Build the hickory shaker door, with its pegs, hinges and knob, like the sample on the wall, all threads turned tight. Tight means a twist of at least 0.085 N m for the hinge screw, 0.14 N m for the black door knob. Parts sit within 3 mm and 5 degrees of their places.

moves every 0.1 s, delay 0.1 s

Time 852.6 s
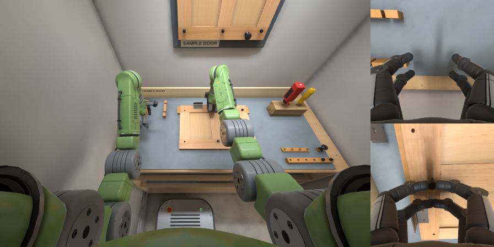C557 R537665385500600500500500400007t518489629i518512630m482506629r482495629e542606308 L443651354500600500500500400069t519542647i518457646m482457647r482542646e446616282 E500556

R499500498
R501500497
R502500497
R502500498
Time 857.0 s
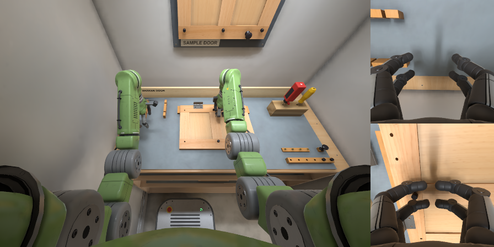C557 R549663374500600501503501400013t518484630i518513629m482514629r482486629e547613298 L443651354500600500500500400069t519542647i518457646m482457647r482542646e446616282 E500556

R547499471499497500500
R546500472499497500500
R546499472499497500500
R546499471
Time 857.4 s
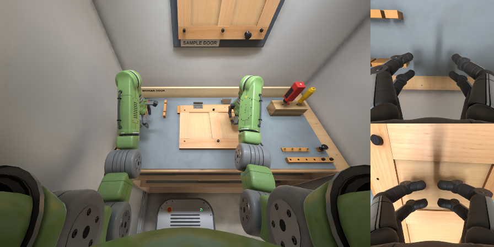C557 R569662362500600501508501400017t518483631i518516630m482517630r482484630e554617288 L443651354500600500500500400069t519542647i518457646m482457647r482542646e446616282 E500556

R546499471500498499500
R545499471500497499500
R546499471499497500500
R545499471499497500500
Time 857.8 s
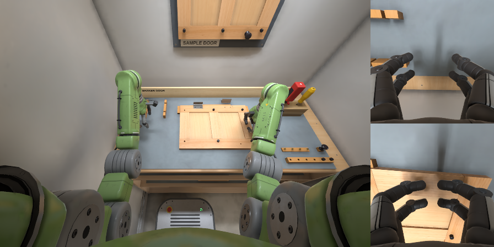C557 R590662350500600501512501401017t518483631i518516630m482517630r482484630e561618280 L443651355500600500500500400069t519542647i518457646m482457647r482542646e446616283 E500556

R545500471500497499500
R545499471500498499500
R545498471499498499500
R545498472499497499500
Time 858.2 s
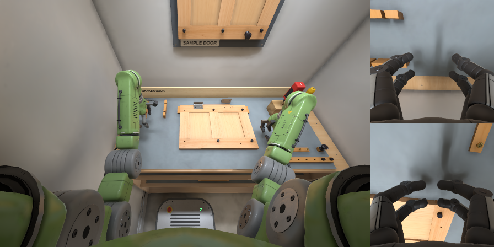C557 R610662337500600501515501401017t518483631i518516630m482517630r482484630e567617274 L443651355500600500500500400069t519542647i518457646m482457647r482542646e446616283 E500556

R545499472500497499500
R545499471500497500500
R545499471500498500500e521490495 Le500501501
R545499472500498499500
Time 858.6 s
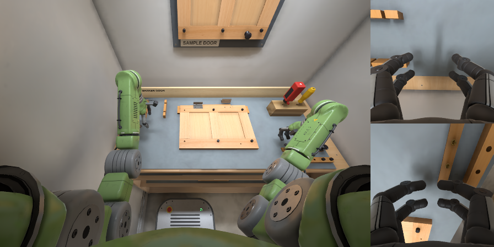C557 R627662327499600501520501402017t518483631i518516630m482517630r482484630e576615272 L443651355500600500500500400069t519542647i518457646m482457647r482542646e446616283 E500556

R545498471500497499500
R545498471500497499500
R544498472500497499500
R541499473
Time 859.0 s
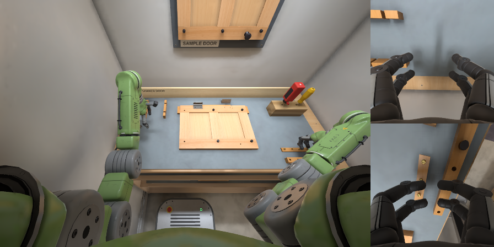C557 R650662313499600500524501403017t518483631i518516630m482517630r482484630e586611270 L442651355500600500500500400069t519542647i518457646m482457647r482542646e446616283 E500556

R537499476500498499500
R524503484
R511508492
R502506497
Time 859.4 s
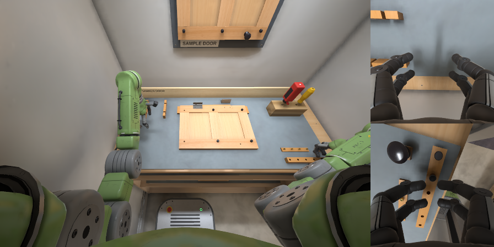C557 R664664305499600500527501404017t518483631i518516630m482517630r482484630e596607268 L442651355500600500500500400069t519542647i518457646m482457647r482542646e445616283 E500556

hold
R499499499
hold
hold
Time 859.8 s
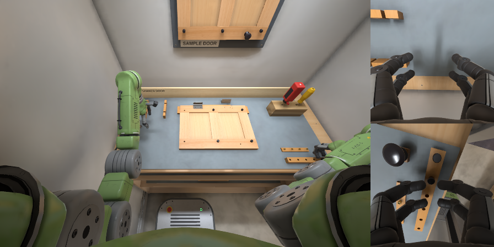C557 R664665305500600500526500404017t518483631i518516630m482517630r482484630e596608268 L442651355500600500500500400069t519542647i518457646m482457647r482542646e445616283 E500556

R498504500
R498509501
R498510500
R499508500
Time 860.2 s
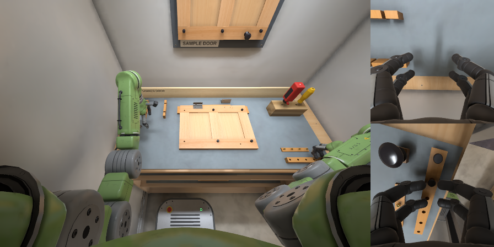C557 R664667305500600500526500404017t518483631i518516630m482517630r482484630e596609268 L442651355500600500500500400069t519542647i518457646m482457647r482542646e445617283 E500556

hold
R499500499
Rt500503500i500498500m500498500r500502500
Rt500506500i500495500m500496500r500505500
Rm500495500
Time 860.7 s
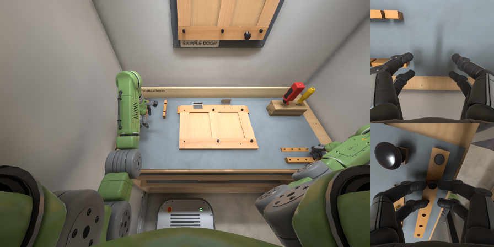C557 R664669305500600501526500404016t518484631i518516630m482516630r482484630e596610268 L442651355500600500500500400069t519542647i518457646m482457647r482542646e445617283 E500556

Rt500504500i500495500m500495500r500505500
Rt500498500i500501500m500495500r500505500
Rm500495500r500505500
Rm500495500r500505500
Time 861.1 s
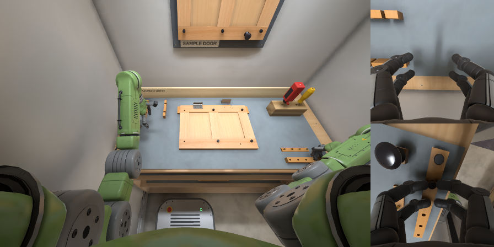C557 R664669305500600500526500404011t518486631i518514631m482510630r482490630e596610268 L442651355500600500500500400069t519542647i518457646m482457647r482542646e446617283 E500556

Rm500495500r500505500
Rt500502499i500498499m500499499r500501499
Rt500505498i500494498m500496497r500504497
Rr500505497
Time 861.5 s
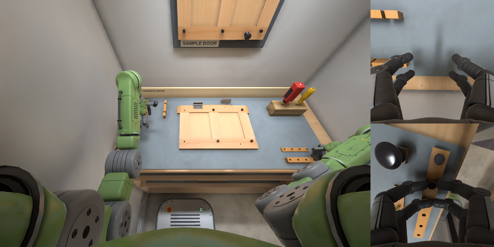C557 R664669305500600500526500404012t518486630i518514630m482507630r482493630e596610268 L442651355500600500500500400069t519542647i518457646m482457647r482542646e446616283 E500556

Rt500503499r500504498
hold
hold
R499495499t500505497i500492496m500493496r500507496
R498489499t500508496i500487494m500489494r500511494
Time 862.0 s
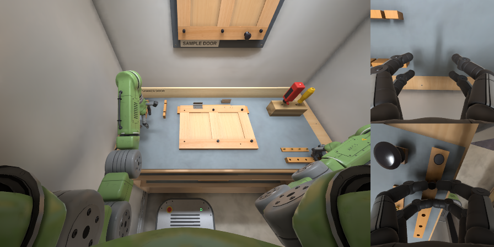C557 R664669305500600500526500404010t518487630i518513630m482506630r482494630e596610268 L442651355500600500500500400069t519542647i518457646m482457647r482542646e445616283 E500556

R494483500t500509495i500486492m500488492r500512492
R486481503t500509495m500487492r500513492
R470487507500501500500t500509495i500486492
R455495510500502500500
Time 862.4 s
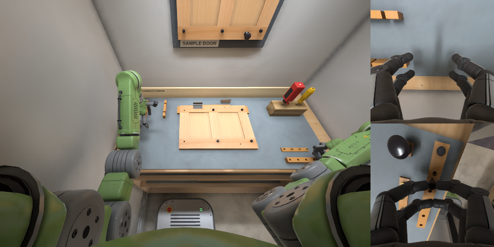C557 R660663306500600501526501403008t518488630i518512630m482506630r482495630e594609268 L442651355500600500500500400069t519542647i518457646m482457647r482542646e445616283 E500556

R448498512499502500500t500509495
R447498513499502501500
R447499513500502501500
R446500512500503501500
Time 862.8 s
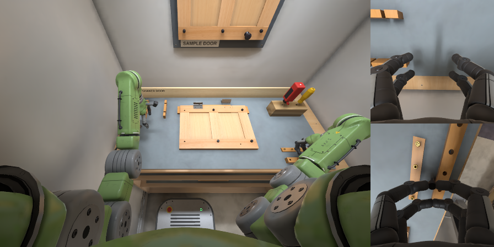C557 R638662312501600500523500403008t518488630i518512630m482506630r482495630e579614266 L442651355500600500500500400069t519542647i518457646m482457647r482542646e446616283 E500556

R446499513
R446499513500502501500
R446499513500503501500
R446499513
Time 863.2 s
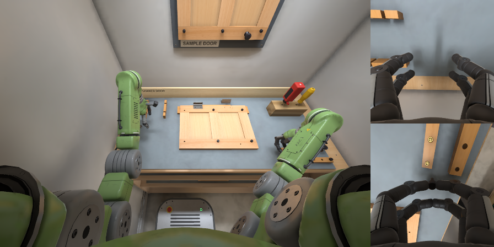C557 R615662317501600500520500402008t518488630i518512630m482506630r482495630e566617262 L443651355500600500500500400069t519542647i518457646m482457647r482542646e446616283 E500556

R446499513500502501500
R446499513500502501500
R447499513500503501500
R447499512500503501500
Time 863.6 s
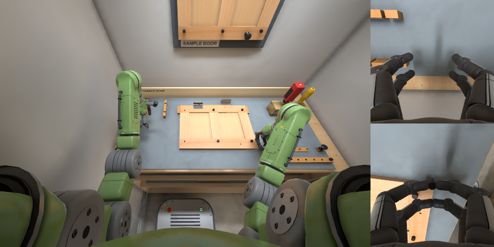C557 R592661323501600500516500401008t518488630i518512630m482506630r482495630e556619258 L443651355500600500500500400069t519542647i518457646m482457647r482542646e446616283 E500556

R446499512500502501500
R446499513500502501500
R447499513500502501500
R447499512500502501500
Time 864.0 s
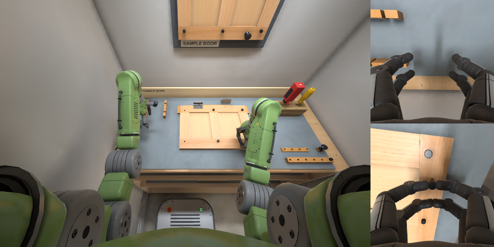C557 R569661329501600500513500401008t518488630i518512630m482506630r482495630e551621257 L443651355500600500500500400069t519542647i518457646m482457647r482542646e446616283 E500556

R446499510501503501500
R446498508
R446498506500502501500
R446499504500502501500
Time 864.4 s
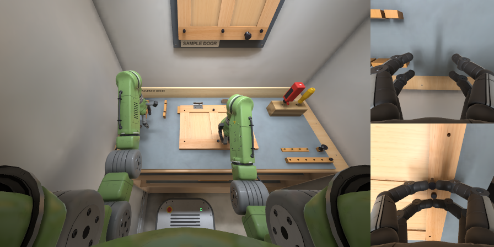C557 R545661333501600500510500400008t518488630i518512630m482506630r482495630e547622259 L443651355500600500500500400069t519542647i518457646m482457647r482542646e446616283 E500556

R445499501500503501500
R445499498
R446499496500502501500
R446498495500502501500
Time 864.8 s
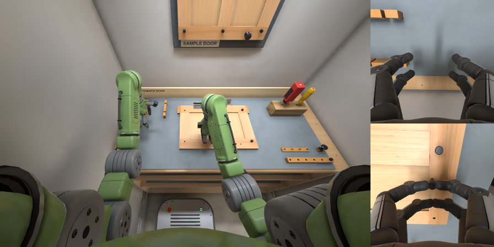C557 R522661333501600500506500400008t518488630i518512630m482506630r482495630e542623263 L443651355500600500500500400069t519542647i518457646m482457647r482542646e446616283 E500556

R446498495500503501500
R447499495
R452499496501502501500
R460500496
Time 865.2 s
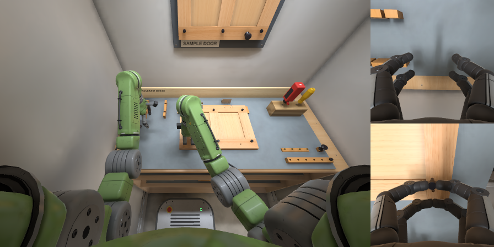C557 R498660331501600500503500400008t518488630i518512630m482506630r482495630e534623267 L443651355500600500500500400069t519542647i518457646m482457647r482542646e446616283 E500556

R475504497500501501500
R489508498
R497506499
hold
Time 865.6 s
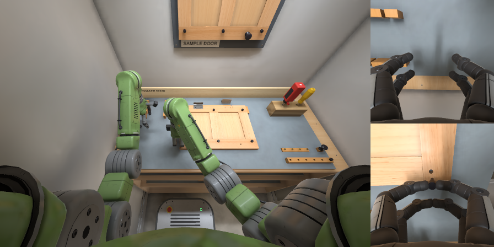C557 R489662330501600500501500400008t518488630i518512630m482506630r482495630e529625269 L443651355500600500500500400069t519542647i518457646m482457647r482542646e446616283 E500556

hold
hold
R505500499t500511494i500483490m500484490r500516490
R508502500t500514491i500478485m500479485r500521485
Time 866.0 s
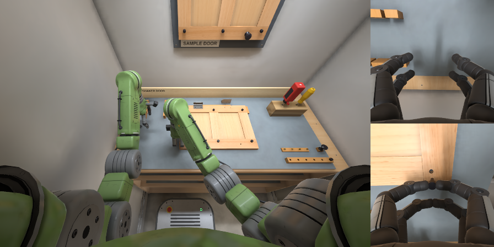C557 R489663331500600500501500400008t518488630i518512630m482506630r482495630e528625269 L443651355500600500500500400069t519542647i518457646m482457647r482542646e446616283 E500556

R509503501t500515491i500477485m500479484r500521484
R508503500i500476484m500478483r500522483e504499499
R505503499e503499499
R502504499e501501500
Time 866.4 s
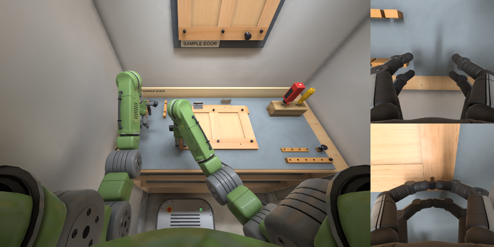C557 R492665331500600500501500400007t518489630i518513630m482506630r482495630e530626269 L443652355500600500500500400069t519542647i518457646m482457647r482542646e446617283 E500556

R500503499e500502501
Re499500502
hold
R501500498
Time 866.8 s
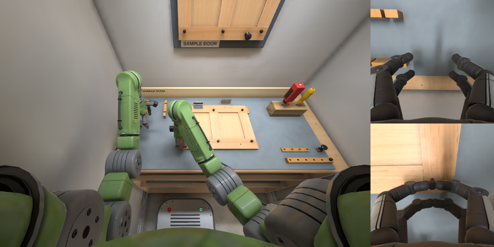C557 R492666331500600500501500400007t518489630i518512630m482506630r482495630e530626268 L443652355500600500500500400069t519542647i518457646m482457647r482542646e446617283 E500556

R502500498
R503500499
R502500500
R501500501
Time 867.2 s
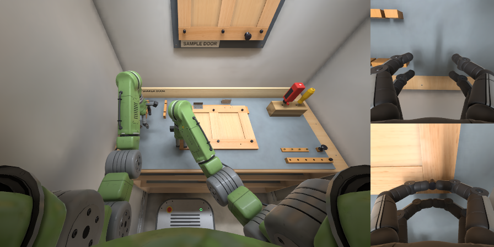C557 R492666331500600500501500400007t518489630i518512630m482506630r482495630e531627268 L443652355500600500500500400069t519542647i518457646m482457647r482542646e446617283 E500556

R500500501
R500501501
R500502500
R501503499t500511494i500481489m500482488r500517488
